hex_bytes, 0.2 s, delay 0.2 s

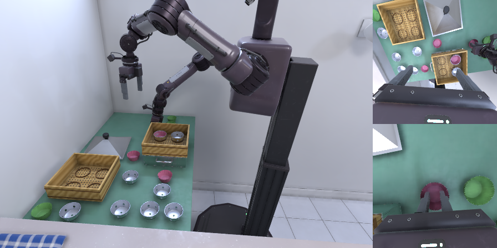R -198 686 1179, -25 97 2, 7 0 100, 25. L -229 319 881, 0 100 0, 32 0 95, 110. Base. Camera 715, 2 47 88, 100 -3 0

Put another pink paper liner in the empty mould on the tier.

7FD7F77FE800800800AA9800800800800800800000800800800
